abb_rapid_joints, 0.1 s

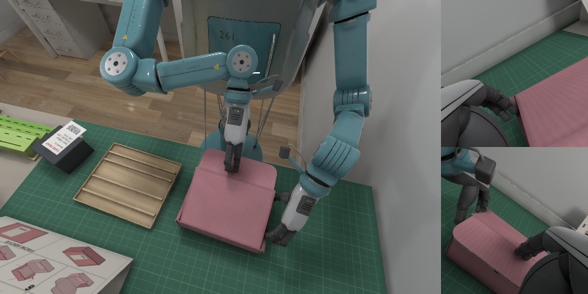R joints 69 9 -83 114 28 -105 102, 406 39 156, 3 14 -99, 99 -15 1, 96, tips 15 -12 123, 21 106 124, 4 111 125. L joints 36 23 -28 93 33 -71 30, 554 151 88, -3 -28 -96, -100 8 1, 82, tips 17 4 124, 21 -93 125, 4 -93 125. Torso joints 377. Base. Camera 688 27 630, -51 -7 -86, -16 99 1
T_ROB_R: MoveAbsJ [68.6,9.3,-82.9,113.8,28.4,-105.0,102.3], vmax, fine, tool0;
T_ROB_R: g_MoveTo 96.0;
T_ROB_R: Set_thumb [15.0,-12.5,122.9];
T_ROB_R: Set_index [21.4,105.8,124.0];
T_ROB_R: Set_middle [3.9,110.6,124.5];
T_ROB_L: MoveAbsJ [35.6,23.1,-28.4,93.3,32.8,-70.6,30.2], vmax, fine, tool0;
T_ROB_L: g_MoveTo 81.8;
T_ROB_L: Set_thumb [17.4,3.7,124.2];
T_ROB_L: Set_index [21.4,-93.5,125.3];
T_ROB_L: Set_middle [4.3,-92.8,125.4];
Set_torso [377.0];
Set_base [0.0,0.0,0.0];

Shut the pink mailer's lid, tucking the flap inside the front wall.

T_ROB_R: MoveAbsJ [72.9,10.2,-78.7,108.5,33.7,-102.1,97.1], vmax, fine, tool0;
T_ROB_R: Set_thumb [15.1,-12.8,122.8];
T_ROB_R: Set_index [21.5,106.3,124.0];
T_ROB_R: Set_middle [3.9,107.0,125.0];
T_ROB_L: MoveAbsJ [33.9,22.8,-29.1,92.3,31.3,-68.1,30.0], vmax, fine, tool0;
T_ROB_L: g_MoveTo 66.8;
T_ROB_L: Set_thumb [15.4,-4.6,125.2];
T_ROB_L: Set_index [20.5,-91.3,125.5];
Set_base [-0.2,0.0,0.0];
